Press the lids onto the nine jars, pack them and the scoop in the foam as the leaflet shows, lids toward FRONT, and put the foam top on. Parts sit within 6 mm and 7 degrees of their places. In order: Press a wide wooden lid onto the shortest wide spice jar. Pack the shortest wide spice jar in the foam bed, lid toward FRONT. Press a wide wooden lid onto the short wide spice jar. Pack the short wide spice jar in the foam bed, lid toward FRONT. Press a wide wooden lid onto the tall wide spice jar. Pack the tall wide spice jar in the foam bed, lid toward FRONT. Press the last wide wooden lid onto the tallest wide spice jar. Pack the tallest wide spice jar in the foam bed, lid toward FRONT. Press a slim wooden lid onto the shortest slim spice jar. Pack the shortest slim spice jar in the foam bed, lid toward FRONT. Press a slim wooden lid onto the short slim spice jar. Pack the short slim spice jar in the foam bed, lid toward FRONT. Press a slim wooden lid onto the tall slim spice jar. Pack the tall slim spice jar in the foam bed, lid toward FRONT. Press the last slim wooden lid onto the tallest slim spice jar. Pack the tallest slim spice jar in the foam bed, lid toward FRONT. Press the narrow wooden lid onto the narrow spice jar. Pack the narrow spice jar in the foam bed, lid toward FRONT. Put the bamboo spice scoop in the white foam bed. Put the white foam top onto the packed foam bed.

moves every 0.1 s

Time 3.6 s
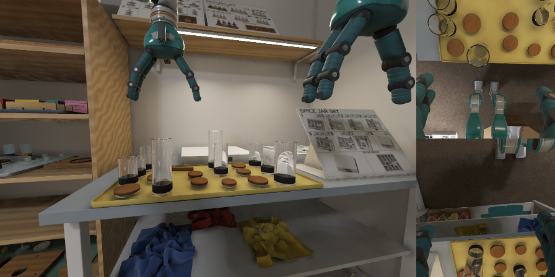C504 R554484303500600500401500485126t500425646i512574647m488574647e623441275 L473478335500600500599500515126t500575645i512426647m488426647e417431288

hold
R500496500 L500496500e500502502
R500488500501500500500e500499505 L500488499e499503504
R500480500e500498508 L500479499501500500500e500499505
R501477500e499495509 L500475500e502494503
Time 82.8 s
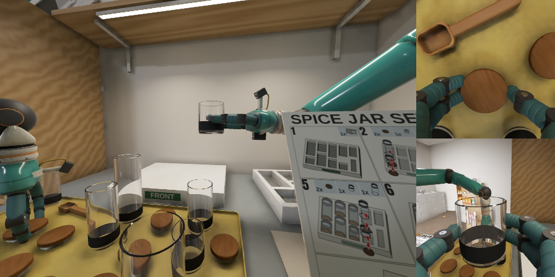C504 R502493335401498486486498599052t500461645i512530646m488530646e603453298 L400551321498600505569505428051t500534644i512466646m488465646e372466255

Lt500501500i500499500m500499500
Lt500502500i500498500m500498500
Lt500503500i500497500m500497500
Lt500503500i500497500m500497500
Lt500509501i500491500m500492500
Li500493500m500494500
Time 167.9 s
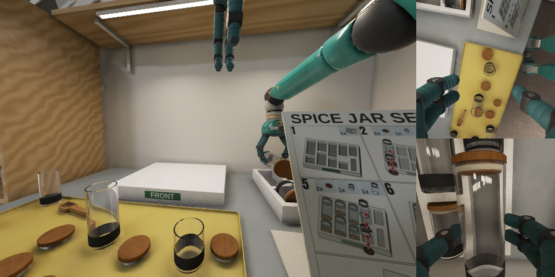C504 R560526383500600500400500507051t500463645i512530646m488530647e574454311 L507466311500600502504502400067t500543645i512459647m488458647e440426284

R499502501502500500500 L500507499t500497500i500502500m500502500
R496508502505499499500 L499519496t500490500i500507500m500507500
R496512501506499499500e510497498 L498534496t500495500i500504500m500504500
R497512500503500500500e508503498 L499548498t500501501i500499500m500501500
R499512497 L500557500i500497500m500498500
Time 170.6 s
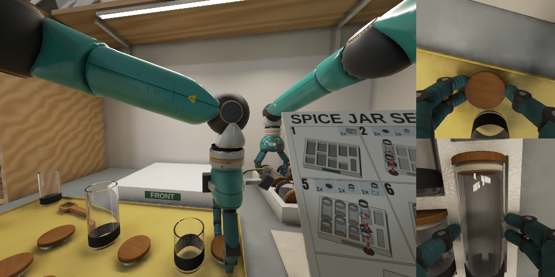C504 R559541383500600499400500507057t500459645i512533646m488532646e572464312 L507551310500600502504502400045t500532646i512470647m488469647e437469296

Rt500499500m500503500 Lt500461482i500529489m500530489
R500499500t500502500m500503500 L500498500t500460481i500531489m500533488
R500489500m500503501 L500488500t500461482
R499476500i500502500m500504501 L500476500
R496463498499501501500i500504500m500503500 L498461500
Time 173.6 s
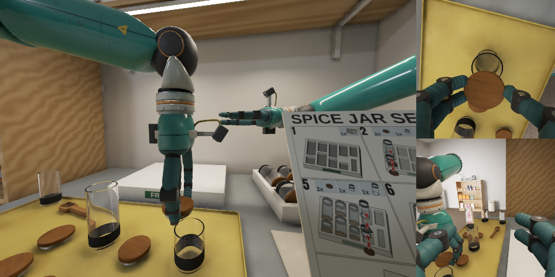C504 R512490344401500486486500599082t500450646i512549647m488549647e611463294 L487530307500600502504502400043t500530645i512470646m488470646e416456291

R504499474t500485500 L512520499
R501499484 L505518500
L501514500
L500513500
L500514500
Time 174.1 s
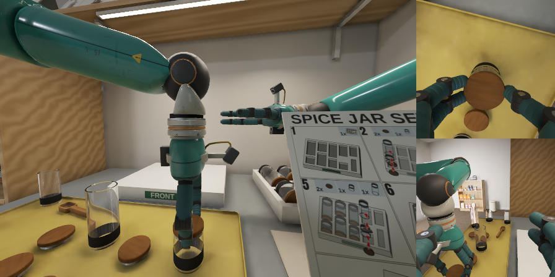C504 R514490337401500486486500599112t500435646i512564647m488564647e615461290 L491539307500600503504503400043t500530645i512470646m488470646e420461293

L500514500
hold
hold
L499507500
L500500500
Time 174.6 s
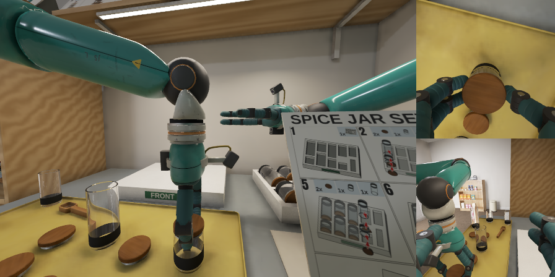C504 R513490337401500485485500599112t500435646i512564647m488564647e615461290 L491540307500600503504503400041t500529644i512471646m488470646e420462293

L500492500
L500484500
L500481500
L500488500
L500495500
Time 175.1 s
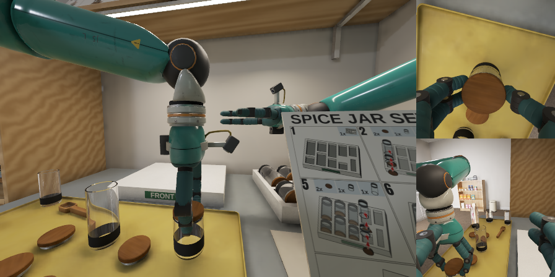C504 R514490337401500485485500599112t500435646i512564647m488564647e615461290 L491534307500600503504503400041t500529644i512471646m488470646e419458292

hold
L500500500
hold
hold
R500501500
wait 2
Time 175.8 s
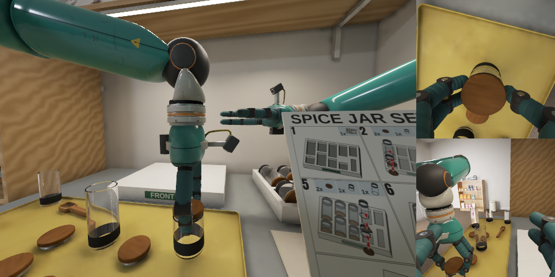C504 R514490337401500485485500599112t500435646i512564647m488564647e615461290 L491534307500600503504503400041t500529644i512471646m488470646e419458292

hold
L500510500t500466486i500528491m500529491e501503501
L500520500t500469488i500526492m500527492e502508502
L500518500t500471489i500525492m500526492
L500509500t500472490i500523493m500524493
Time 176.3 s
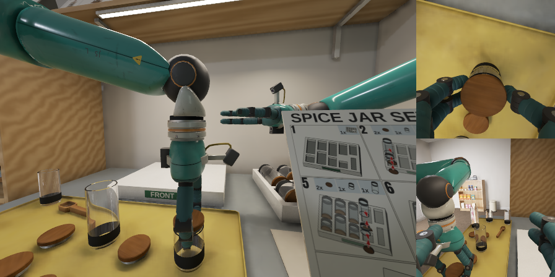C504 R514490337401500486486500599112t500435646i512564647m488564647e615461290 L491539307500600503504503400042t500529644i512471646m488470646e420460293

L499505500t500473490
R500501500 L499505500t500474491i500522494m500523494
Li500521494m500522494
Lt500475491
hold
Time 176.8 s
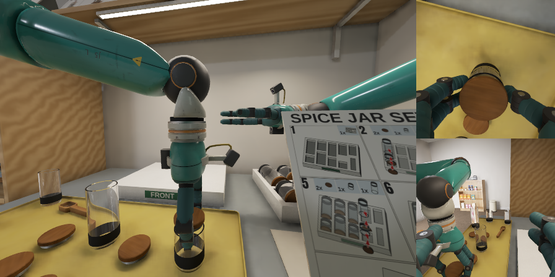C504 R514490337401500485485500599112t500435646i512564647m488564647e615461290 L491540307500600503504503400042t500529644i512471646m488470646e420461293

Lm500521494
L499505500t500481494i500516496m500516496
Lt500493499i500505499m500506499
Lt500501500i500499500m500499500
L499505500t500502500i500498500m500498500
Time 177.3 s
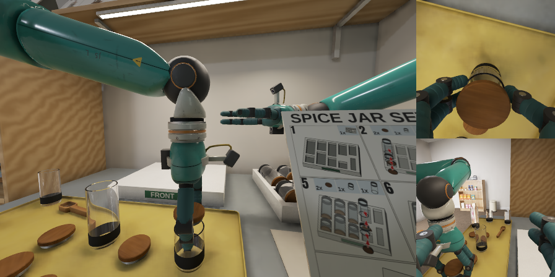C504 R514490337401500485485500599112t500435646i512564647m488564647e615461290 L491540307500600503504503400046t500532645i512469646m488468646e420461293

Lt500503500i500497500m500497500
Lt500503500i500496500m500496500
Lt500506500i500493500m500494500
Li500495500
Lt500504501
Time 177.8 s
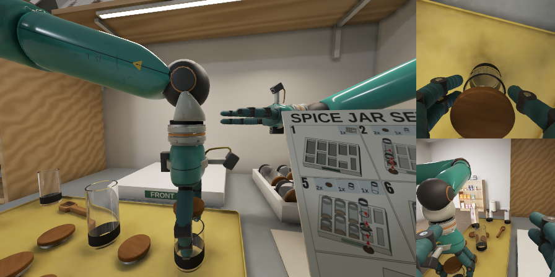C504 R514490337401500485485500599112t500435646i512564647m488564647e615461290 L491541307500600503504503400058t500538645i512463646m488463646e420461293

hold
L500499500
L500493500
L500486500
L500484501
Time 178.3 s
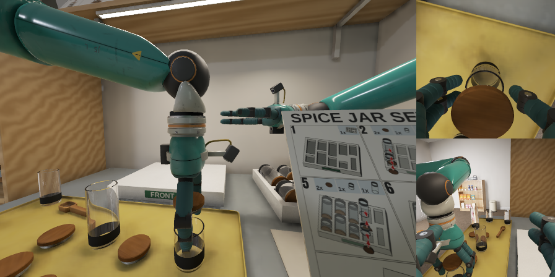C504 R514490337401500485485500599112t500435646i512564647m488564647e615461290 L491537307500600503504503400060t500539646i512463646m488462646e420460293

L500486501
L501492500
Lm500500501
L500500500
hold
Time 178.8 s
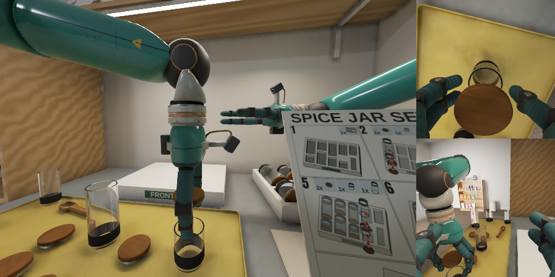C504 R514490337401500485485500599112t500435646i512564647m488564647e615461290 L491534307500600503504503400060t500539646i512463646m488462647e420458292

hold
hold
L500490500
L500479499
L501475499
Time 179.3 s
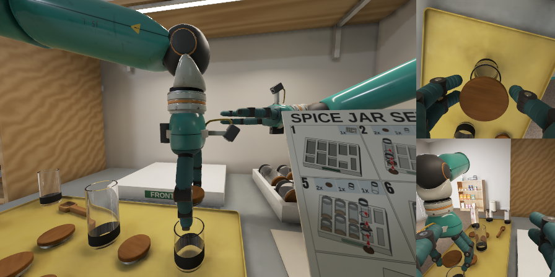C504 R514490337401500485485500599112t500435646i512564647m488564647e615461290 L491528307500600503504503400060t500539646i512463646m488462647e419455292

L501478499
L500487500
hold
hold
L500502501t500496500i500504501m500504500
L500504500t500488500i500512501m500512500
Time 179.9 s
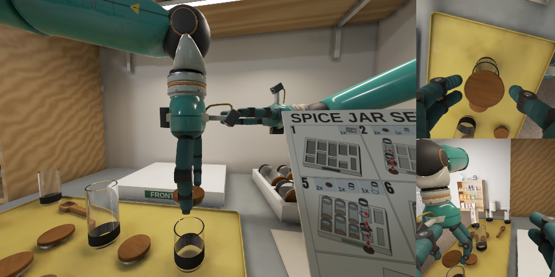C504 R514490337401500485485500599112t500435646i512564647m488564647e615461290 L491523307500600503504503400059t500538646i512463646m488462647e419452291

L500503500t500488500i500512500m500512500
Lt500499500i500501500m500501500
Lt500489497i500507498m500508498
L500498500t500474490i500519494m500519494
L500487500t500461482i500530489m500531489
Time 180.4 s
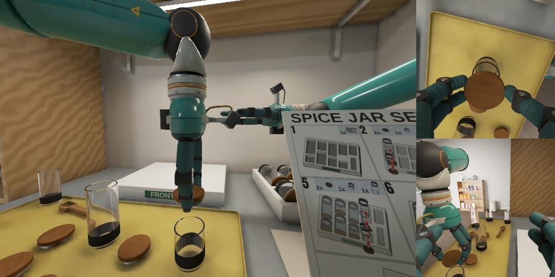C504 R514490337401500485485500599112t500435646i512564647m488564647e615461290 L491524307500600503504503400045t500531645i512470647m488469647e419453291

L501474502i500530489e500483496
L504461511t500462482i500532488m500533488
L507452521
L509448526
L509448527
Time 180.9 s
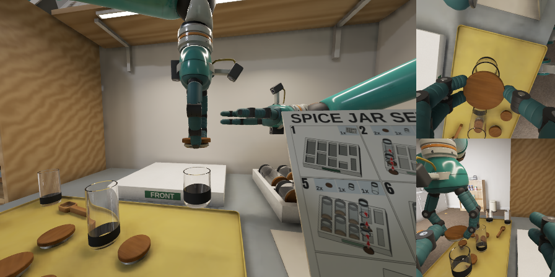C504 R514490337401500485485500599112t500435646i512564647m488564647e615461290 L494499316500600502504502400043t500529644i512470646m488469646e423443289

L509448527
L509448527e525478496
L509449527
L509452526
L507462520
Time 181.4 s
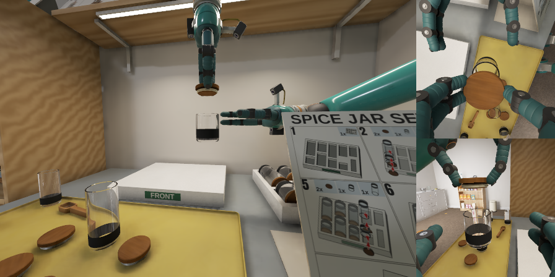C504 R514491337401500485485500599112t500435646i512564647m488564647e615461290 L499472330500600502504502400043t500529644i512470646m488469646e438433288

L504473514
L502486508
hold
hold
hold
hold
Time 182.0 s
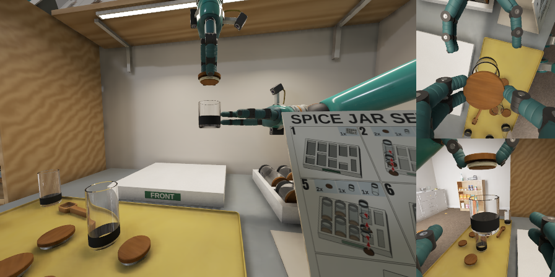C504 R514491337401500485485500599112t500435646i512564647m488564647e615461290 L499467333500600502504502400043t500529644i512470646m488469646e444430287

hold
R492500499t500510500i500492500m500492500
R484500498t500514500i500488500m500488500
R479500497i500488500m500488500
R478500497i500488500m500488500
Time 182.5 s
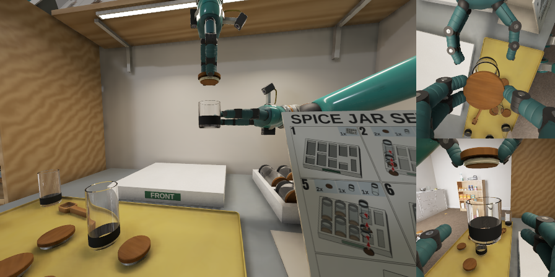C504 R506491336401500485485500599088t500448646i512552647m488552647e613462292 L499467333500600503504503400043t500529644i512470646m488469646e444430287

R481500497t500503500i500488500m500488500
R485500498t500503500i500488500m500488500
R492500499t500505500i500488500m500488500
Rt500508500i500488500m500488500
Rt500509500i500488500m500488500
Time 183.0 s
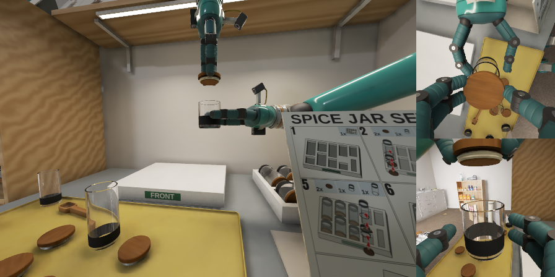C504 R501491335401500485486500599064t500454646i512535647m488535647e610463295 L499467333500600503504503400043t500529644i512470646m488469646e444430287

Rt500509500i500488500m500488500
Rt500511500i500490500m500490500
Rt500512500i500499500m500499500
Rt500508500i500502500m500502500
Rt500514497i500487496m500487496
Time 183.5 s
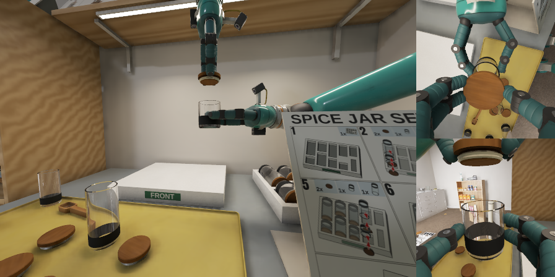C504 R501491335401500485485500599048t500465646i512531647m488531647e610463295 L499467333500600502504502400043t500529644i512470646m488469646e444430287

Rt500526491i500472491m500472491
Rt500537484i500463486m500464486
Rt500538484i500466487 L500498500
Rt500540483i500466486 L500492500
Rm500467487 L500486500
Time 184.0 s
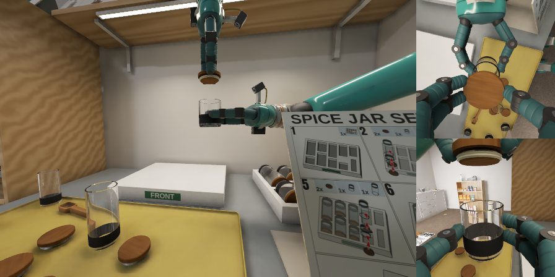C504 R501490335401500486486500599045t500465645i512527646m488527646e610463295 L499466333500600502504502400043t500529644i512470646m488469647e444430287

L500482500501500500500
L499484500501499500500
L494497498500493500500
L487509497500485500500
L477518496501475500500
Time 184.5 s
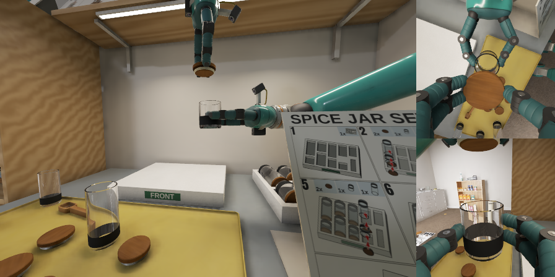C504 R501491335401500485485500599044t500466645i512527646m488527646e610463295 L495464332500600504520504402043t500529644i512470646m488469646e442428285

L471524493501467500500
L469531492500464500500e461504497
R500499500501500501500 L471538493500466500500
L477547495500473500500
L484554496500480500500
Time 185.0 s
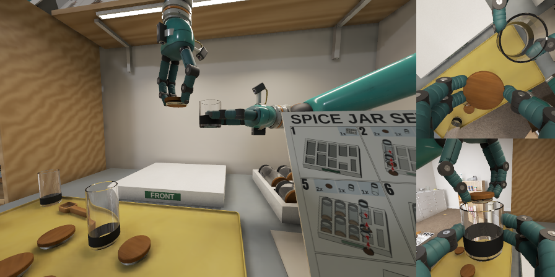C504 R501490335401500485485499599044t500466645i512527646m488527646e610463295 L481485329497600504571505430043t500529644i512470646m488469646e422432285

L486558497500483500500
L488557497500485500500e486520504
L492553498500490500500e491518504
L497549499500496500500
L499546500500499500500
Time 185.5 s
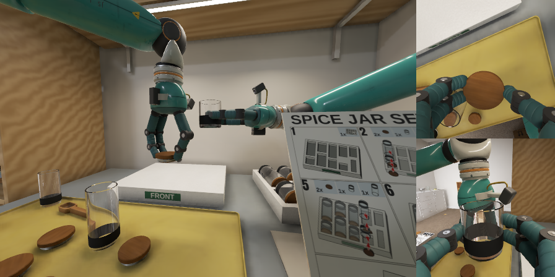C504 R501491335401500485485499599044t500466645i512527646m488527646e610463295 L476515328496600503583505445043t500529644i512470646m488469646e415444287

L500544500
L501542500t500463484i500533488
L500542500
L500543500
L501542500e505519505
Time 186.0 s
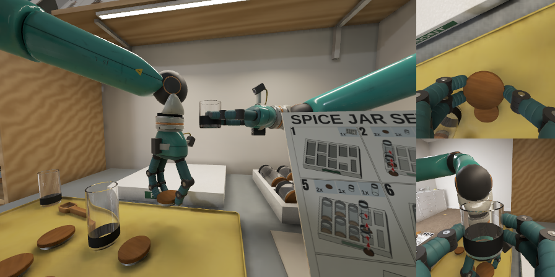C504 R501491335401500485485499599044t500466645i512527646m488527646e610463295 L476536327496600503583505444043t500529644i512470646m488469646e416457291

L500536500
L500529500
L500520501
L500514500
L500507500
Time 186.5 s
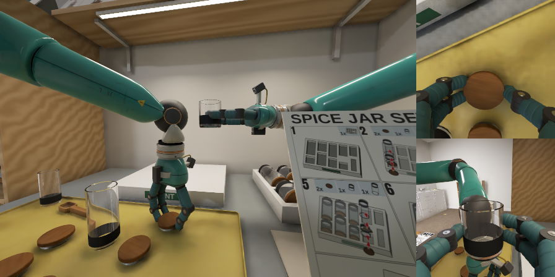C504 R501490335401500486486499599044t500466645i512527646m488527646e610463295 L476551327496600503583505444043t500529644i512470646m488469646e418464292

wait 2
L500500500t500471489i500525492m500526492
Lt500490497i500509498m500509498
Lt500501500i500499500m500499500
Lt500502500i500498500m500498500
Lt500502500i500497500m500497500
Lt500503500i500496500m500496500
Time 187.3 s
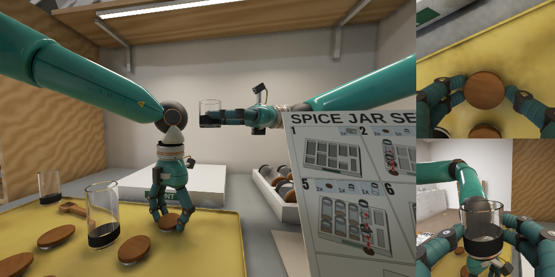C504 R501490335401500485485499599044t500466645i512527646m488527646e610463295 L476551328496600504583505444049t500533645i512467646m488466647e418464292

Lt500509500i500492500m500492500
Lt500508501m500494500
Li500496500
Lm500499500
L500498500
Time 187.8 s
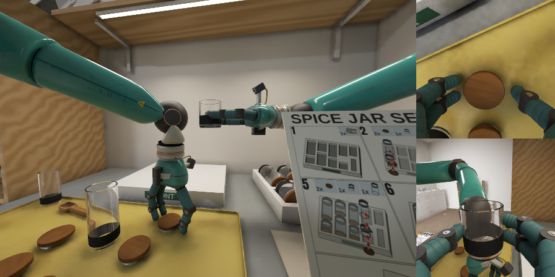C504 R501490335401500485485499599044t500466645i512527646m488527646e610463295 L476551328496600503583505444064t500541645i512460646m488460647e418464293

L500487499500499500500
L499473498500497500500
L495461493500486500500
L490455485499474499500
L487453480499464499500e481467486
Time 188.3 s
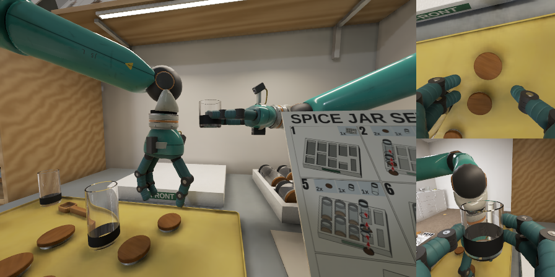C504 R501490335401500485485499599044t500466645i512527646m488527646e610463295 L474533323496600502595504470064t500541645i512460646m488460647e413455290

L486457477499459499500
L486470476499458498500
L486483477499460498500
L489493482499468499500
L492498488499477500500
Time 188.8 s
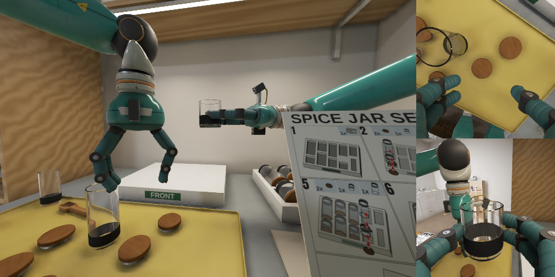C504 R501490335401500485485499599044t500466645i512527646m488527646e610463295 L467521311498600500592502538064t500541645i512460646m488460647e403444281

R500500500 L496500494499488500500e497494496
L499500499500496500500e499496498
hold
hold
hold
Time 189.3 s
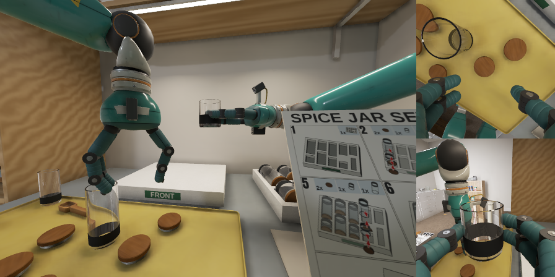C504 R501490335401500486486499599044t500466645i512527646m488527646e610463295 L466520311498600500589502545064t500541645i512460646m488460647e402442280

hold
L499513498499501500500
L499527497
L499541498
L500549500
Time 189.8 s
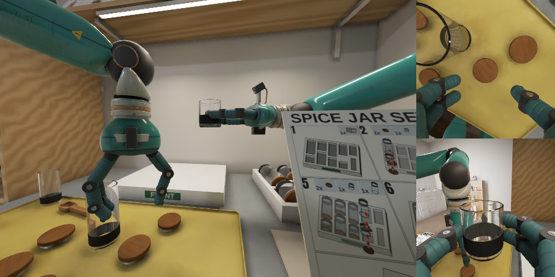C504 R501490335401500486486499599044t500466645i512527646m488527646e610463295 L466534310498600498590502544064t500541645i512460646m488460647e402448283

L500546500e505523509
L500536500e506517507
L500526500
L500519500
L500510500
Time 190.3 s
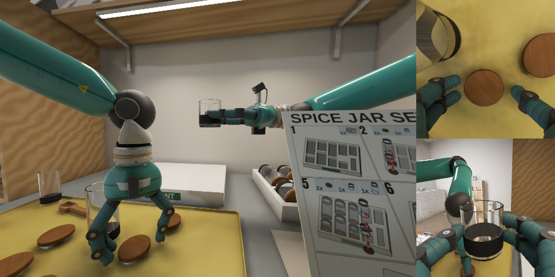C504 R501490335401500486486499599044t500466645i512527646m488527646e610463295 L466550310498600499590502544064t500541645i512460646m488460647e405458286

hold
hold
Lt500496500i500504500m500504500
Lt500488500i500512500m500512500
Lt500488500i500512500m500512500
Lt500488500i500512500m500512500
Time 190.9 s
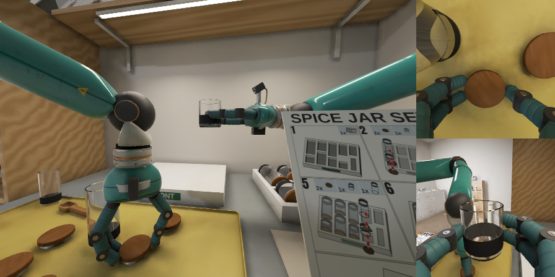C504 R501490335401500485485499599044t500466645i512527646m488527646e610463295 L466551310498600499590502544047t500533646i512469647m488469647e405459286

Lt500493498i500505499m500505499
Lt500478492i500516495m500515495
Lt500464484i500527490m500526490
Lt500462482i500530489m500530489
L500498500t500461482i500532489m500532489
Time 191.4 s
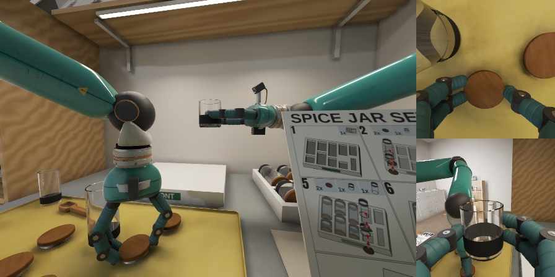C504 R501490335401500485485499599044t500466645i512527646m488527646e610463295 L466550310498600499590502544043t500530645i512470646m488470646e405459286

L500486500
L501471501
L506456503
L510444504e504469495
L514439506e510466495
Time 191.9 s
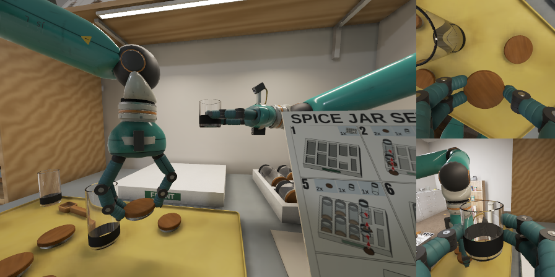C504 R501490335401500485485499599044t500466645i512527646m488527646e610463295 L469529311498600499590502544043t500530645i512470646m488470646e404449284

L517439507
L518440507
L518439508
L517439508
L518440508
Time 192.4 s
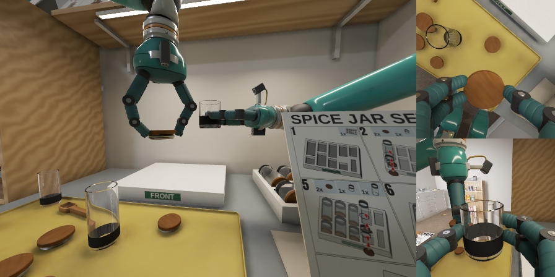C504 R501491335401500485485499599044t500466645i512527646m488527646e610463295 L479495316499600499590502544043t500530645i512470646m488470646e412434282

L522442509e528475497
R500500500 L527445512
L536456516
L543468518
L539483516
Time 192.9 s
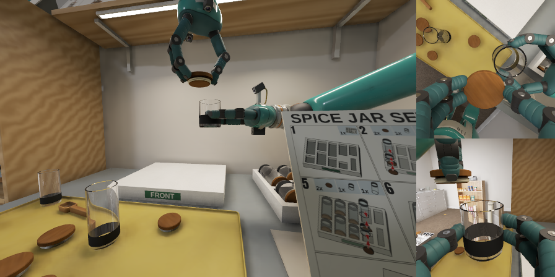C504 R501490335401500485485499599044t500466645i512527646m488527646e610463295 L497470323498600498590502544043t500530645i512470646m488470646e434424283

L530493513
L515499508
L504500502
hold
hold
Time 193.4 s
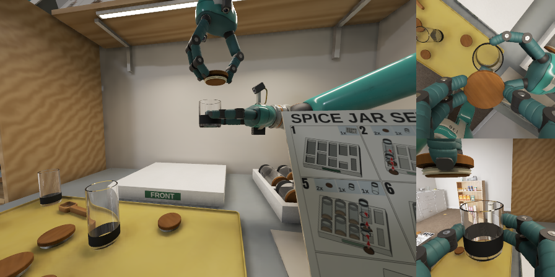C504 R501490335401500485485499599044t500466645i512527646m488527646e610463295 L503470326499600499590502544043t500530645i512470646m488470646e444425284

L497506509501500501500
L494512517
L493517518501500501500
L494518514501500501500
L497516507
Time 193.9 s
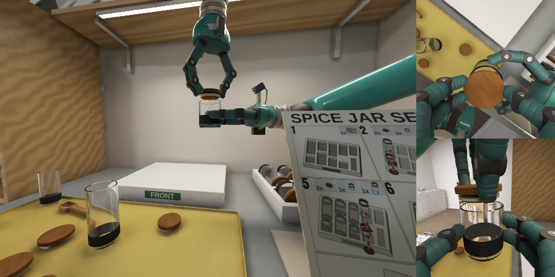C504 R501490335401500486486499599044t500466645i512527646m488527646e610463295 L500477333497600500590503544043t500530645i512470646m488470646e445429286

L500512502
L500511500
L500513500
L500514500
L500516500
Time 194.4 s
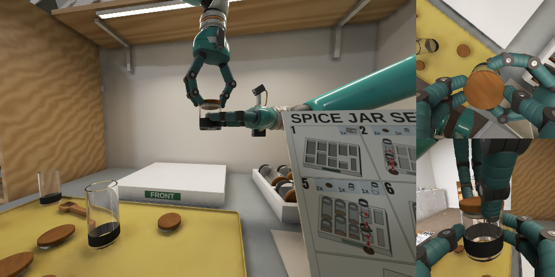C504 R501492335401501486486500599044t500466645i512527646m488527646e610463295 L500482333497600500590503544043t500529644i512470646m488470646e443432288

L499514500
Ri500467487m500467487
hold
L500509499
L500502499
